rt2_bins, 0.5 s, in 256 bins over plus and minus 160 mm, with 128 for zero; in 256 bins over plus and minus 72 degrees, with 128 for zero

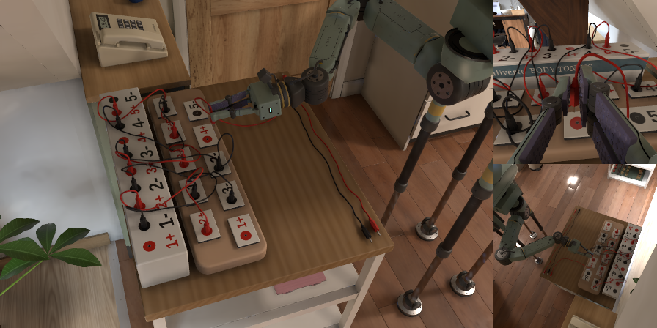R 820 -87 128, 99 -5 -16, -5 -100 -3, 10. Base. Camera 1041 749 920, -23 -62 -75, -95 30 4

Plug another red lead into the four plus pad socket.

0 135 127 107 125 124 133 255 128 128 128
